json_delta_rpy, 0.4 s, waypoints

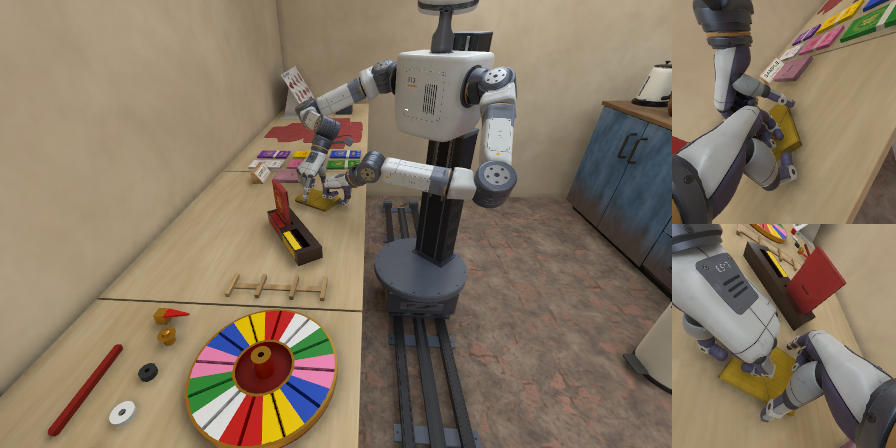R 530 -112 30, 0 -1 -100, 97 25 0, 72, tips 15 -12 123, 15 105 124, 6 44 74, -10 40 66, -21 39 60. L 496 -48 6, 6 -24 -97, -24 94 -24, 12, tips 18 -28 106, 17 -66 108, 7 -44 75, -9 -40 66, -21 -39 59. Base. Camera 1094 689 525, -53 -65 -54, -76 65 -4

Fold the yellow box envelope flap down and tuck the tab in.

{"right": {"position": {"x": 2.1, "y": 0.0, "z": -17.2}, "rotation": {"roll": 0.0, "pitch": 0.1, "yaw": 0.0}, "thumb": {"thumb_x": 0.0, "thumb_y": -0.1, "thumb_z": 0.2}, "index": {"index_x": 0.0, "index_y": 0.2, "index_z": -0.1}, "middle": {"middle_x": 0.0, "middle_y": 0.1, "middle_z": -0.3}, "ring": {"ring_x": 0.0, "ring_y": 0.1, "ring_z": -0.3}, "little": {"little_x": 0.3, "little_y": 0.1, "little_z": -0.3}}, "left": {"position": {"x": 0.2, "y": 0.3, "z": -4.8}, "rotation": {"roll": 0.3, "pitch": 0.2, "yaw": 0.0}, "grip": 0.13, "thumb": {"thumb_x": 0.0, "thumb_y": 0.1, "thumb_z": 0.0}, "index": {"index_x": -1.0, "index_y": -2.0, "index_z": 1.0}, "middle": {"middle_x": 0.0, "middle_y": 0.0, "middle_z": 0.1}, "ring": {"ring_x": 0.0, "ring_y": 0.1, "ring_z": -0.1}, "little": {"little_x": 0.2, "little_y": 0.0, "little_z": 0.0}}}
